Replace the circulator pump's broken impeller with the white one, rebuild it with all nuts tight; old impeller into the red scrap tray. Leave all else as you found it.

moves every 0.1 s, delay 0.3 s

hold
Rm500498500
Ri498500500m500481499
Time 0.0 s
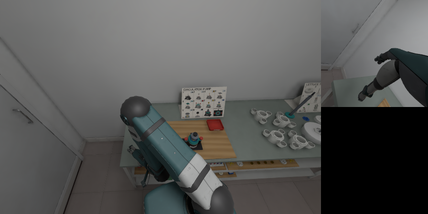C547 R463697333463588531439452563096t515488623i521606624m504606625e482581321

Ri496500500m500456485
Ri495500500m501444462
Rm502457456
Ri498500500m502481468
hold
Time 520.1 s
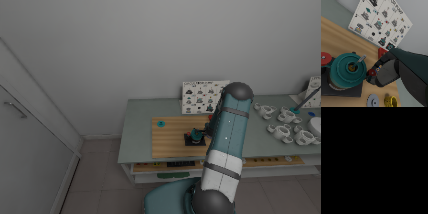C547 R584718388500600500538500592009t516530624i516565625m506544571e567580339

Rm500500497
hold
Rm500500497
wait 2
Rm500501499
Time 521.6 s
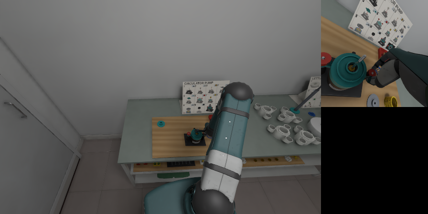C547 R584718388500600500538500592012t515528624i516566625m506544565e567580339

Rt495509500i505492500
Rt505513499i497488498
Rt512516498i492484496m500500501
Rt515511499i493488496
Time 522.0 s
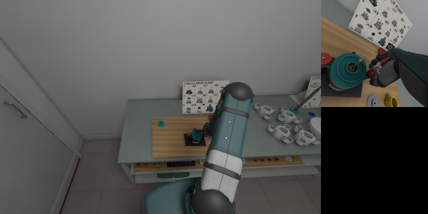C547 R584718388500600500538500592010t502530624i529565625m506544568e567580339

hold
Rt514511497i494489495m500500501
Rt515512497i494489495
Rt515513496i493489495
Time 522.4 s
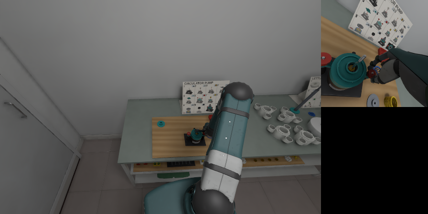C547 R584718388500600500538500592001t502535624i528558625m506544569e567580339

Rt516514495i493488494
Rt515516494
Ri495487495
Rt514518494
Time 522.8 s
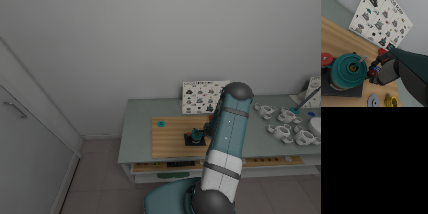C547 R584718388500600500538500593005t506532625i524560625m506544570e568580339

Rt509500500i495504500
Rt509498500i497505500
Rt507496500i498506500
Rt501497500i501504500
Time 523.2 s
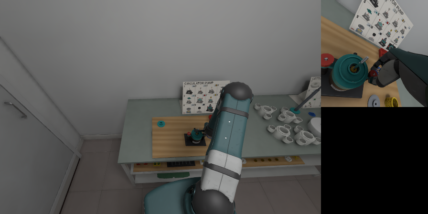C547 R583718388501600500538500593009t509529624i517562625m506544570e567580339

Rt492499500i507501500
Rt486504500i514497500
Rt484507500i515493500
Rt490509499i509492499
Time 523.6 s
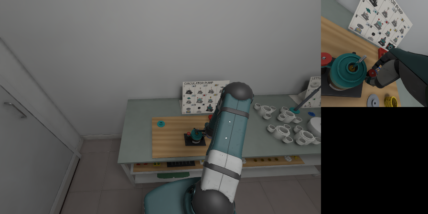C547 R584718388501600500538500592016t516526624i516569625m506544570e567580339

Rt501511499i500489498
Rt510515498i494486496
Rt513516497i492485495
Rt514511499i494489497
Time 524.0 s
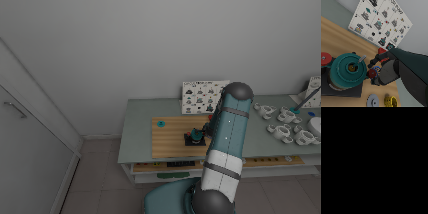C547 R584718388500600500538500592005t500533624i531562625m506544570e567580339

Rt514510498i494490496
Rt514511497i494489495
Rt514512497i493489495
Rt515513496
Rt516513496i494489495
Rt517514495i495488495
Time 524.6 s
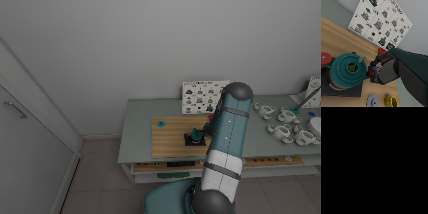C547 R584718388500600500538500592002t503534624i527559625m506544570e567580339

Rt517515495
Ri497487495
Rt513512497i498490496
Rt512502500i498500499
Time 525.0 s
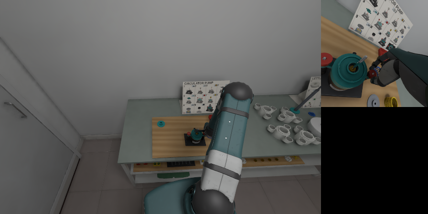C547 R583718388501600500538500593005t502532623i522561625m506544570e567580339

Rt506496500i499507500
Rt505496500i499507500
Rt504497500i499505500
Ri498503500
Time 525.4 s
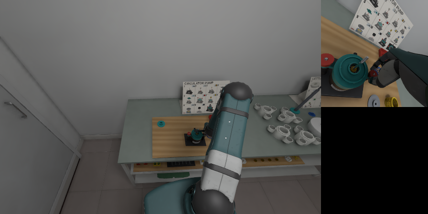C547 R583718388501600500538500593009t508530624i519562625m506544570e567580339

Rt502499500
Rt499500500i501500500
Rt500499500i500499500m500500502
Rt500499501i498499501m500500504
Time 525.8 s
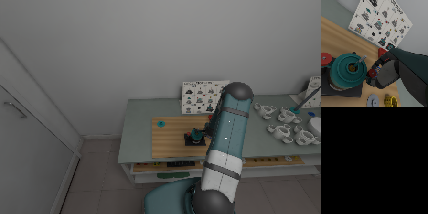C547 R584718388500600500538500592016t514526624i517569625m506544570e567580339

hold
R500496500t501494501i499505501
R500488500i500505500m500500501
R500481500
R500480500
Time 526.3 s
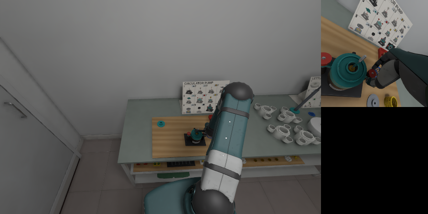C547 R584718388500600500538500592017t514525624i515569625m506544573e567580339

R500485500
R500492500
hold
hold
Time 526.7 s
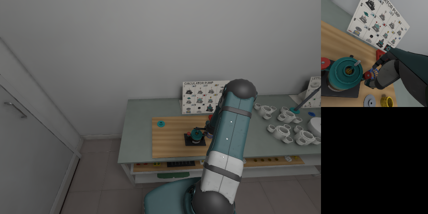C547 R584712388501600500538500592025t515520625i515574626m506544574e566575336

hold
Rt500498500i500503500m500500502
Rt500489501i501513501m499501517
Rt500478501i502523501m498520540
Rt500473499i506526499m499544547
Rt500479497i507518498m499555534
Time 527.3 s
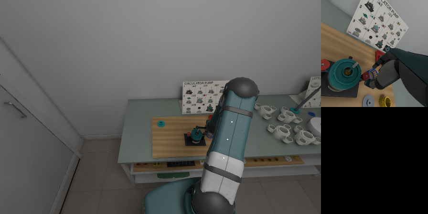C547 R584710388500600500538500592025t515519625i515575626m506544575e566573335

Rt500488497i506509498m502546512
Rm502525501
hold
hold
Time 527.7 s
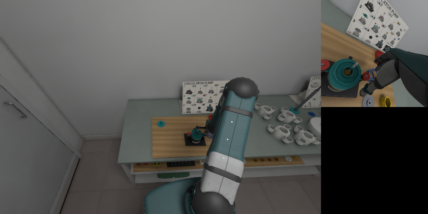C547 R584710388500600500538500592084t515493625i520602625m504581625e566573335

R508500496500502500500t500514501i500487501m500489500
R518500492500505500500t500511501i500486501
R530500488500507500500t500514501i500487501m500489500
R539500485500509500500t500511500i500490500m500489500
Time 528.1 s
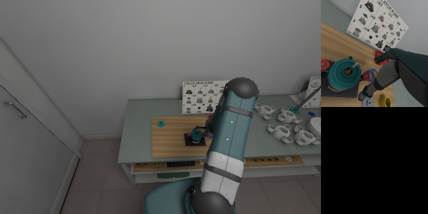C547 R584710388500600500538500592096t515488623i523606624m506606626e566573335

R544501482500511500500t500511500i500490500m500489500
R547503480500511500500t500502500i500501500m500500499
R548507480500511500500t500507500i500498500m500498500
R546512480500510500500t500501500m500498500
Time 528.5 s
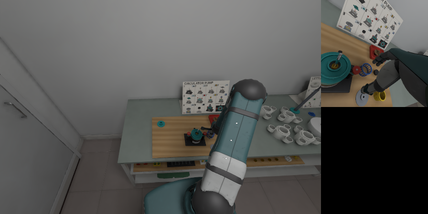C547 R595710383500600500547500588073t515503625i523589626m506592626e572573333

R540519483500508500500t500508500i500494500m500493500
R532525486500507500500t500501500i500498500m500496500
R520524491t500504500
R509518495500501499500t500498500m500499500
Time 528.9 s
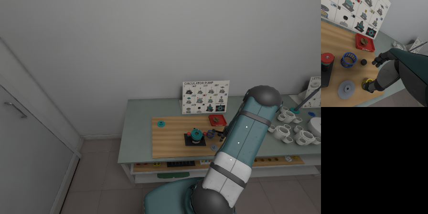C547 R614713376500600500561500579060t515511625i523585626m506587625e583576328

R503510498
Ri500499500
hold
hold
